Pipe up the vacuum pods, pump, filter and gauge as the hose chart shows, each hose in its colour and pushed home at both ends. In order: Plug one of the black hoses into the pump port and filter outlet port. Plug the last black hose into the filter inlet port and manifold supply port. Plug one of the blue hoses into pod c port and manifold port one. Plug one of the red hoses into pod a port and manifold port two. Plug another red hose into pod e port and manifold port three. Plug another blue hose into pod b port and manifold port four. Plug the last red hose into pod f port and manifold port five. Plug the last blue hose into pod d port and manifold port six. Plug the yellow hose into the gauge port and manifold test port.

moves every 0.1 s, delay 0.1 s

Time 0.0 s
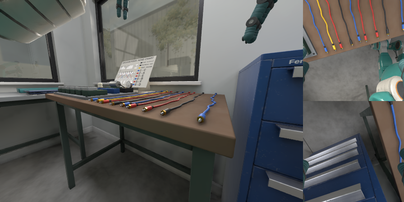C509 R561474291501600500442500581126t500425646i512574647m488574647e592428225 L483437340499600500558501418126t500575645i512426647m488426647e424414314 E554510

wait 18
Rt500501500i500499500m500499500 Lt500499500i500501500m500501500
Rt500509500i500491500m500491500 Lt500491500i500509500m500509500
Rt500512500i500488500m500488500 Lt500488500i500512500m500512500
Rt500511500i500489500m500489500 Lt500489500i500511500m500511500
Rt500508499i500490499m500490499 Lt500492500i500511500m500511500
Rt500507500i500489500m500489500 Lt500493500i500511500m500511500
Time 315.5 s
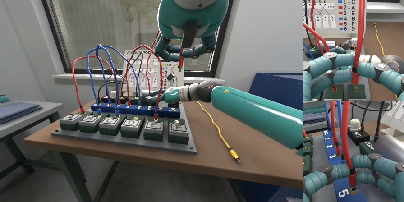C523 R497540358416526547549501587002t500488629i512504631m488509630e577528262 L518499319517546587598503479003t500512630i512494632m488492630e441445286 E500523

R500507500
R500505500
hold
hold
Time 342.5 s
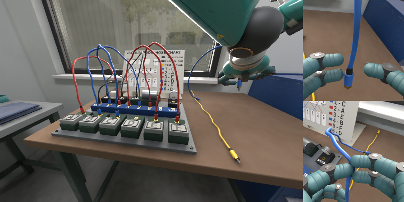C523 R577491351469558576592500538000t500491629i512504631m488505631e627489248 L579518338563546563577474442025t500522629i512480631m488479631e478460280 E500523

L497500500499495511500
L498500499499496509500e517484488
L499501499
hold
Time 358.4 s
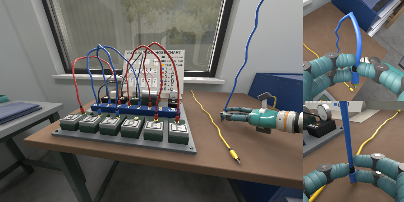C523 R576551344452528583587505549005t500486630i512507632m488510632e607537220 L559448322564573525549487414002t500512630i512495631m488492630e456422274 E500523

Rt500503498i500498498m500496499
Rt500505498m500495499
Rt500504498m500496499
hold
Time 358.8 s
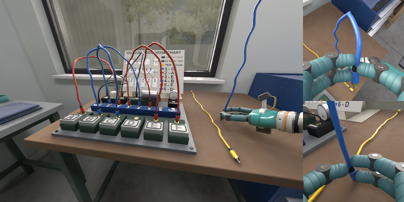C523 R576551344452528583587505549004t500486630i512505631m488509630e607537220 L559448322564573525549487414002t500512630i512495631m488492630e456422273 E500523

hold
hold
hold
Rt500502499i500499499m500500499
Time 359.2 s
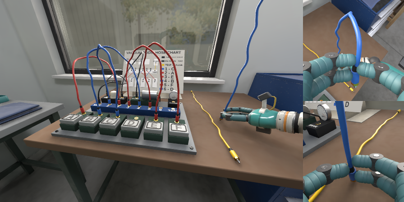C523 R576551344452528583587505549004t500486630i512506631m488509631e607537220 L559448322564573525549487414002t500512630i512495631m488492630e456422274 E500523

Rt500498500i500506500m500505500
Rt500493500i500513499m500510500
Rt500492501i500514499m500511500
Rt500494500
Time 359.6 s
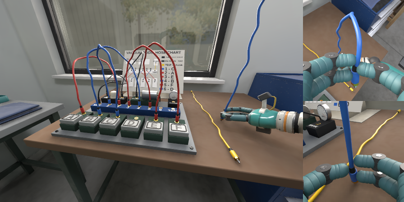C523 R576551344452528583587505549010t500484630i512511631m488513630e607537220 L559448322564573525549487414002t500512630i512495631m488492630e456422274 E500523

Ri500505500
hold
hold
hold
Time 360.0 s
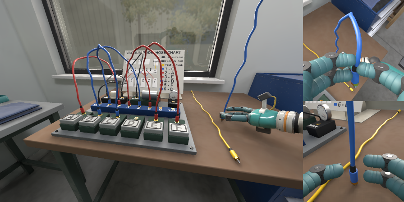C523 R576551344452528583587505549025t500478630i512520630m488520630e607537220 L559448322564573525549487414002t500512630i512495631m488492630e456422274 E500523

hold
hold
hold
hold
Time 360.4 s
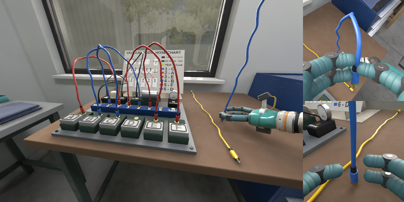C523 R576551344452528583587505549025t500478630i512520630m488521630e607537220 L559448322564573525549487414002t500512630i512495631m488492630e456422273 E500523

hold
R499500503500502500500
R499500504500503500500
R499500503
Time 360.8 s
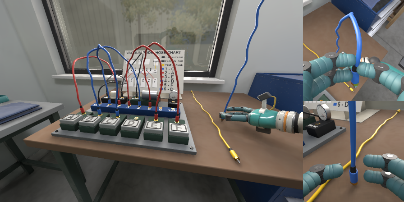C523 R576551344453528584588504548025t500478630i512520630m488521630e607537221 L559448322564573525549487414002t500512630i512495631m488492630e456422274 E500523

hold
hold
Rt500505500i500496500m500496500
Rt500506500i500495500m500495500
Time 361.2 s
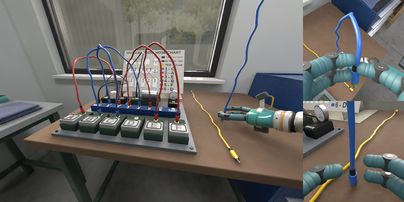C523 R576551345454528584588505546025t500478630i512520630m488521630e607537221 L559448322564573525549487414002t500512630i512495631m488492630e456422273 E500523

hold
Rt500504500i500495500m500495500
Ri500495500m500495500
Rt500503500i500495500m500495500
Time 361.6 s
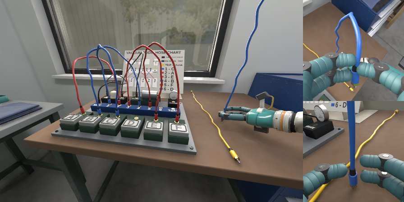C523 R576551345454528584588505546014t500484630i512515630m488516630e607537221 L559448322564573525549487414002t500512630i512496631m488492630e456422274 E500523

Rt500503500i500495500m500495500
Rt500504499i500495500m500495500
Rt500501499i500495500m500498500
Rt500499499i500495500m500501500
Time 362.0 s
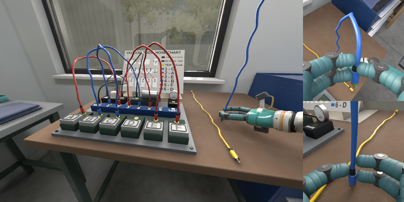C523 R576551345454528584588505546006t500487630i512510631m488511631e607537221 L559448322564573525549487414002t500512630i512496631m488492630e456422274 E500523

Ri500495500
Ri500494500
Ri500494500
Rt500502499i500499499m500499499
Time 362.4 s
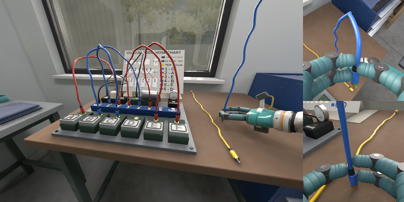C523 R576551345454528584588505546007t500485630i512505631m488511631e607537221 L559448322564573525549487414001t500512630i512496631m488492630e456422274 E500523

Rt500505498i500498498m500497499
Rt500506497i500498497m500496498
Rt500505498
hold
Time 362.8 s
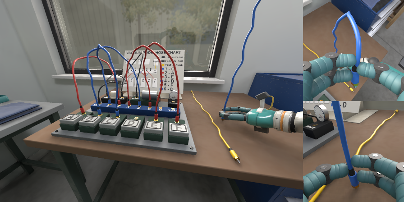C523 R576551345454528584588505546005t500486630i512505631m488511631e607537221 L559448322564573525549487414001t500512630i512496631m488492630e456422274 E500523

hold
hold
hold
Le501495497
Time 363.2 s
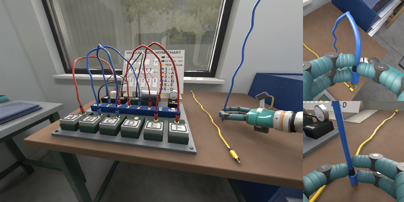C523 R576551345454528584588505546005t500486630i512505631m488511630e607537221 L559448322564573525549487414001t500512630i512496631m488492630e456422274 E500523

Le501488491
L500499499e503483487
L501499499e506483486
Le507485486
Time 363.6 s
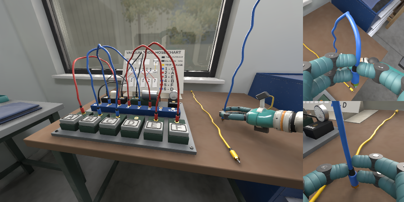C523 R576551345454528584588505546005t500486630i512505631m488511630e607537221 L559448322564573525549487414001t500512630i512496631m488492630e457418270 E500523

L501500500e509486486
Le508487486
L500500500e509489487
Le510488485
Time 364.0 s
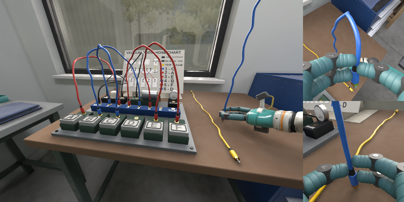C523 R576551345454528584588505546005t500486630i512505631m488511630e607537221 L559448322564573525549486414001t500512630i512496631m488492630e460412264 E500523

Le511490486
R500500500 L501500499500501499500e511491487
L501498499e511491486
L500500500500500500500e512494488
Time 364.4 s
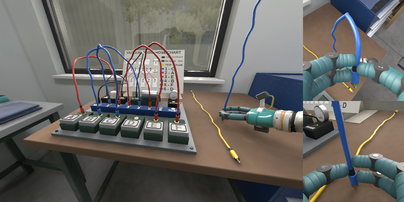C523 R576551345454528584588504546005t500486630i512505631m488511630e607537221 L559448322564573524548486414001t500512630i512496631m488492630e465407258 E500523

L500499500e508496492
Le504499498
hold
hold
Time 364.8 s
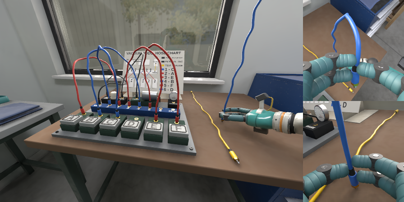C523 R576552345454528584588505546005t500486630i512505631m488511630e607538221 L559449322564573524549486414001t500512630i512496631m488492630e468407255 E500523

hold
hold
R499480496t500505497i500496498m500496498 L487513497504503497500e473493505
R499460492500500499500t500509495i500493496m500494497 L475525494509507494500
R495453493500498499500t500512493i500491494m500491495e516490501 L467530491511510492500
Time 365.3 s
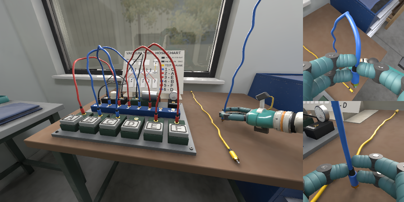C523 R575549344454528584588505546004t500486629i512505631m488511630e607537220 L557451322565571525547487413001t500512630i512496630m488492630e464405255 E500523

R490458495499495500500i500491495e513490508 L466532491511510492500
R486464500500491500500e511488516 L466533492511509492500
R482466506501488500500 L468527491511507493500
R476477509500485500500 L466530494508503494500
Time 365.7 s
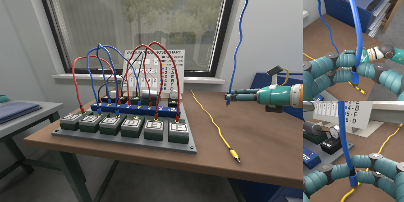C523 R572530342449529581585504552002t500488629i512505630m488510630e614531223 L543462318577558526533498406001t500512630i512496630m488492630e439406262 E500523

R472482512500482500500 L467527497506498496500
R471485513500481500500 L467524500504493497500
R471485513500481500500 L468521502503489499500
R467488512500483500500 L467519504501486500500
